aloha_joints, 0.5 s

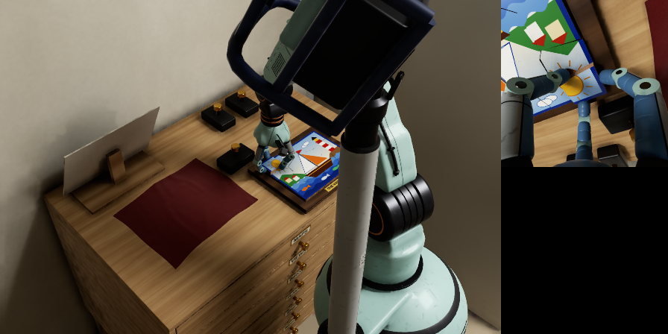R joints 13 25 120 2 31 -47, 402 -95 37, -1 0 -100, 85 53 -1, 45, tips 0 -30 147, 25 15 146, -29 16 147. Torso joints 314. Base. Camera -316 697 1027, 52 -51 -69, -70 -71 0
[0.226, 0.440, 2.095, 0.032, 0.537, -0.817, 0.32, 0.000, -0.030, 0.147, 0.025, 0.015, 0.146, -0.029, 0.016, 0.147, 0.314, 0.000, 0.000, 0.000]

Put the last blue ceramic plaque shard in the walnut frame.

[0.227, 0.440, 2.096, 0.033, 0.535, -0.819, 0.41, 0.000, -0.038, 0.147, 0.030, 0.019, 0.147, -0.034, 0.019, 0.147, 0.314, 0.000, 0.000, 0.000]
